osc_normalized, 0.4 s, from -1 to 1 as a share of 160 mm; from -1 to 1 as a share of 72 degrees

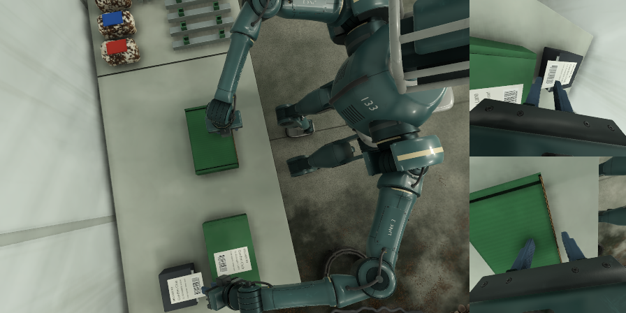R 492 -10 911, -7 0 -100, -100 3 7, 54. L 648 489 941, 59 2 -81, 81 2 59, 24. Base. Camera 513 221 1822, -3 -14 -99, -98 20 0

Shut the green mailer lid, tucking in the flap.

[0.005, -0.007, 0.112, 0.000, 0.000, 0.000, 0.02, 0.048, -0.009, -0.060, 0.000, 0.000, 0.000, 0.56, 0.000, 0.000, 0.000]
